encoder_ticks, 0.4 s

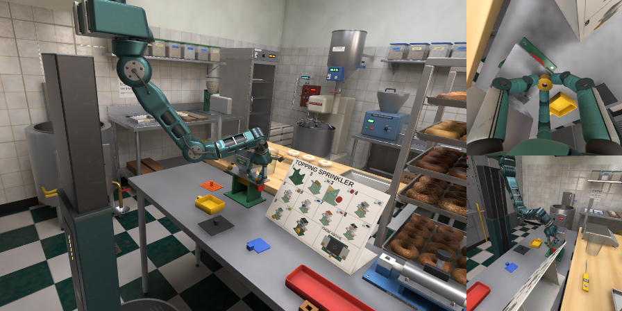R joints 26 29 78 31 -74 144, 573 -160 147, 5 12 -99, -98 -20 -8, 20, tips 0 -18 150, 18 10 151, -14 8 151. Torso joints 833. Base. Camera -288 -886 634, 65 69 -32, 74 -67 6
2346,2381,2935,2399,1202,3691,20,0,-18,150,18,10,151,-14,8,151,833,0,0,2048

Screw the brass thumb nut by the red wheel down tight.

2348,2381,2937,2399,1202,3696,25,0,-22,150,20,12,152,-16,9,151,833,0,0,2048
